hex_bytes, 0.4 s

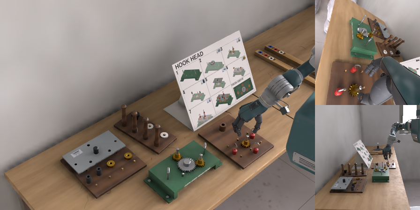R 374 1205 1264, 0 100 -1, -98 -1 -18, 50, tips 15 14 125, 24 79 125, 6 79 125, -10 40 66, -22 39 60. Base. Camera 1300, 1 65 76, 100 -2 0

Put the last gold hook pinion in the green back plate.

7D87B984581F7F27CF79D800800800800800800800800800800800800800800800800800800
